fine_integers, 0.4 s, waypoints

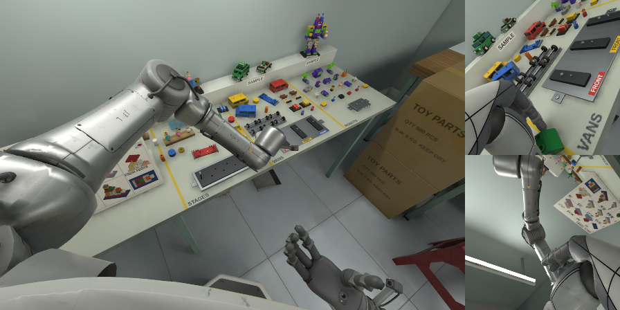R 228 -135 334, 13 28 95, 43 85 -31, 104, tips 9 -10 133, 25 112 135, 7 113 135, -11 113 131. L 664 -20 23, 0 0 -100, -98 -18 0, 21, tips 14 -23 134, 17 -74 136, 6 -47 80, -11 -44 71. Base. Camera 126 13 698, 59 11 -80, 19 -98 0
22758,-13475,33365,-3111,573,-4677,10370,875,-1003,13305,2489,11229,13490,652,11271,13533,-1137,11313,13133,66377,-2010,2293,24146,-20081,-37,2132,1410,-2341,13418,1678,-7445,13559,631,-4741,8029,-1074,-4354,7115,0,0,0

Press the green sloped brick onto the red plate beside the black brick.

22779,-13470,33358,-3125,576,-4676,10370,877,-993,13308,2491,11221,13493,655,11266,13535,-1140,11305,13136,66385,-2006,2278,24144,-20077,-40,208,1446,-3170,13327,1685,-6464,13383,625,-4752,8049,-1074,-4352,7064,5,-5,-3
